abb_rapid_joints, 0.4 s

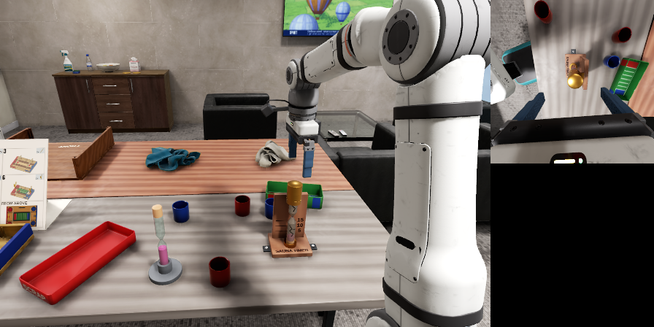R joints 11 10 101 -2 69 94, 516 -92 291, 0 -3 -100, 97 -25 1, 110. Torso joints 429. Camera -94 324 620, 83 -36 -42, -39 -92 1
MoveAbsJ [10.6,9.6,100.6,-1.9,69.5,94.4], vmax, fine, tool0;
g_MoveTo 110.0;
Set_torso [428.6];

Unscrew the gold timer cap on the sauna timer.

MoveAbsJ [11.8,10.3,100.5,-0.3,69.0,100.1], vmax, fine, tool0;
